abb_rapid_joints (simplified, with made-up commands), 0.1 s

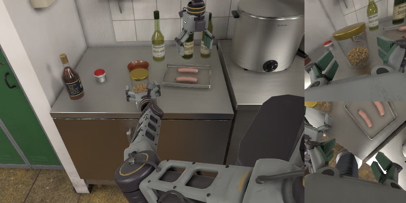R joints -36 134 27 107 120 -65 69, 541 -319 243, 0 0 -100, -58 -82 0, 106. L joints 57 6 -92 58 116 21 131, 730 -190 58, 74 -66 -14, -66 -75 -1, 112. Torso joints 357. Camera 135 457 703, 49 -59 -64, -80 -60 -7
T_ROB_R: MoveAbsJ [-36.4,133.7,26.8,106.9,120.0,-65.4,69.3], v10, fine, tool0;
T_ROB_R: g_MoveTo 105.9;
T_ROB_L: MoveAbsJ [56.8,5.8,-91.7,58.2,115.6,20.7,130.9], v10, fine, tool0;
T_ROB_L: g_MoveTo 112.0;
Set_torso [356.6];

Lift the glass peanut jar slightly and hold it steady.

T_ROB_R: MoveAbsJ [-36.4,133.7,26.9,107.0,120.0,-65.4,69.4], v10, fine, tool0;
T_ROB_L: MoveAbsJ [57.1,-0.9,-90.9,47.1,105.1,18.3,141.9], v500, fine, tool0;
